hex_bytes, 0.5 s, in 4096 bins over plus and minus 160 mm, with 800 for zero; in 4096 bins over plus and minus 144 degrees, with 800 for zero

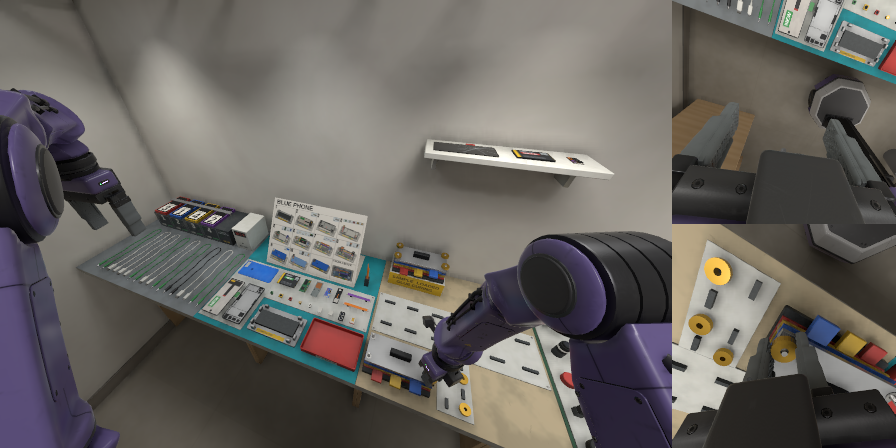R 260 695 233, 0 100 0, -94 0 -35, 26. L -479 297 390, 0 100 0, 98 0 -21, 94. Base. Camera 766, 0 60 80, 100 0 0

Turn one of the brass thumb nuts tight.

8087FB80180180080699E800800800800800800000800800800
